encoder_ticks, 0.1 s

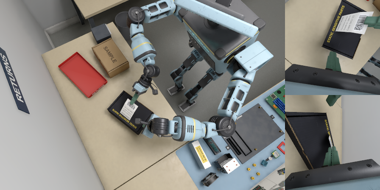R joints 122 10 -104 92 40 -59 -7, 631 65 977, 76 27 -59, 55 21 81, 0. L joints 103 36 -62 75 84 -86 -24, 641 215 968, 17 -33 -93, -86 -51 3, 0. Torso joints 409. Base. Camera 754 372 1958, -19 -30 -94, -85 53 0
3440,2163,864,3096,2505,1373,1969,0,3217,2459,1340,2903,3005,1064,1779,0,409,0,0,2048

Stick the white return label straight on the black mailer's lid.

3417,2171,855,3118,2468,1366,1994,0,3217,2453,1339,2899,3002,1065,1781,0,409,0,0,2048
